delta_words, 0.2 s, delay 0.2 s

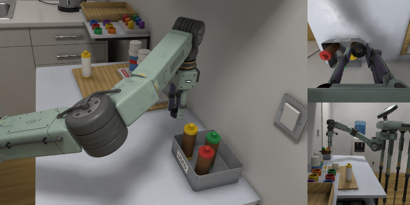R 112 469 716, 1 100 0, -27 0 96, 39. Base. Camera 652, 4 53 85, 100 -8 0

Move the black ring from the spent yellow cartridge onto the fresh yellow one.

R left 92 up 4 away 29 tipaway 0 close 8 B500500500
